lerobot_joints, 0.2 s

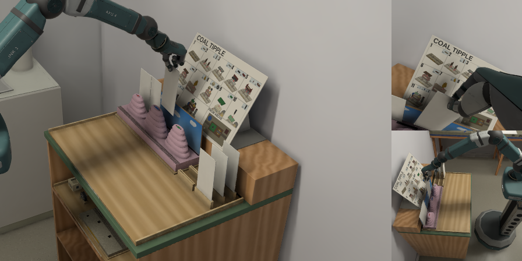R joints -13 41 79 17 22, 753 184 331, 9 25 -96, 99 -8 7, 0, tips 15 38 124, 17 50 125, 7 45 62. Torso joints 807. Camera -8 -1338 1161, 42 73 -54, 89 -46 7
{"j1.pos": -12.7, "j2.pos": 40.6, "j3.pos": 79.2, "j4.pos": 16.7, "j5.pos": 22.1, "grip.pos": 0, "thumb_x.pos": 15.5, "thumb_y.pos": 38.4, "thumb_z.pos": 124.0, "index_x.pos": 16.7, "index_y.pos": 50.5, "index_z.pos": 125.2, "middle_x.pos": 6.6, "middle_y.pos": 45.0, "middle_z.pos": 62.5, "t1.pos": 806.6}

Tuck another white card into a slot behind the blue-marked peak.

{"j1.pos": -12.5, "j2.pos": 45.3, "j3.pos": 77.3, "j4.pos": 14.0, "j5.pos": 22.7, "grip.pos": 0, "thumb_x.pos": 16.0, "thumb_y.pos": 49.5, "thumb_z.pos": 119.6, "index_x.pos": 18.4, "index_y.pos": 39.7, "index_z.pos": 120.9, "middle_x.pos": 6.6, "middle_y.pos": 45.0, "middle_z.pos": 62.4, "t1.pos": 806.6}
